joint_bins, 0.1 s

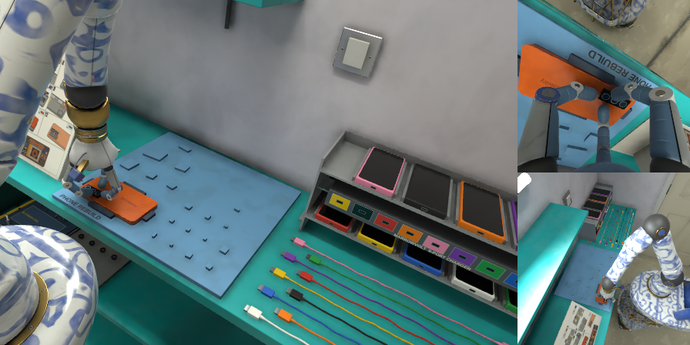R joints 15 31 45 131 -41 33 -28, 372 139 833, 0 0 -100, 1 100 0, 23, tips 0 -19 133, 17 10 132, -17 9 133. Torso joints 504. Base. Camera -34 -390 1375, 76 30 -57, 47 -87 17

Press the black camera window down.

126 128 128 127 128 128 129 26 128 129 128 127 128 128 129 128 128 128 128 128 128
